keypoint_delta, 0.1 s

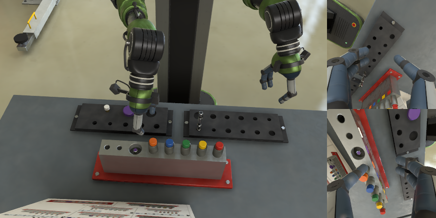R -53 671 516, 2 99 10, 25 -10 96, 56, tips 0 -37 145, 12 36 146, -12 36 146. L 344 674 629, 0 100 0, 43 0 -90, 50, tips 0 34 146, 12 -33 147, -12 -33 147. Base. Camera 861, 0 77 64, 100 0 0

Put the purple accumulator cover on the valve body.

R475534562494499491504502497t500500500i500500500m500500500 L500500500502500496498500504t500500500i500500500m500500500 B500500500
